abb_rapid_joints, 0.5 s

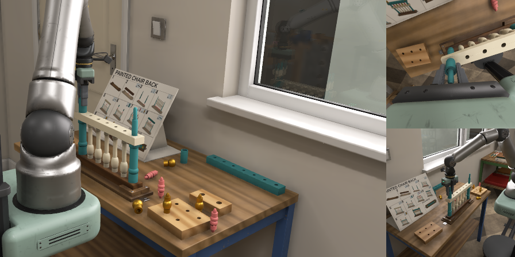R joints -47 30 4 92 -2 58 66, 391 420 233, 0 0 -100, -25 -97 0, 26. Torso joints 492. Base. Camera -441 -921 657, 68 66 -31, 71 -70 7
MoveAbsJ [-47.4,29.8,3.7,92.0,-2.1,58.3,66.5], vmax, fine, tool0;
g_MoveTo 26.0;
Set_torso [491.7];
Set_base [0.0,0.0,0.0];

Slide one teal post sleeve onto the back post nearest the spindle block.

MoveAbsJ [-47.4,29.8,3.7,92.1,-2.1,58.2,66.5], vmax, fine, tool0;
g_MoveTo 41.0;
Set_base [0.0,-0.1,0.0];
